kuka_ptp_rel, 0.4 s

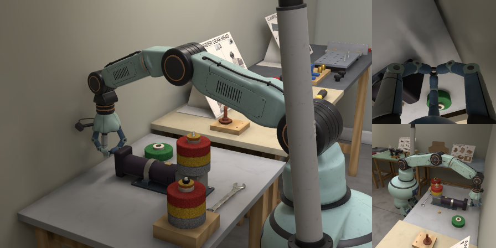R joints 9 60 45 2 66 53, 660 -107 58, 1 1 -100, 46 -89 0, 13, tips 0 -15 132, 12 7 132, -13 7 132. Torso joints 267. Base. Camera -313 1078 747, 46 -81 -36, -87 -49 -2

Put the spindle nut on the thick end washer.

PTP_REL {A1 0.26, A2 -6.89, A3 2.69, A4 0.11, A5 3.93, A6 -12.17}
GRIP(0.0)
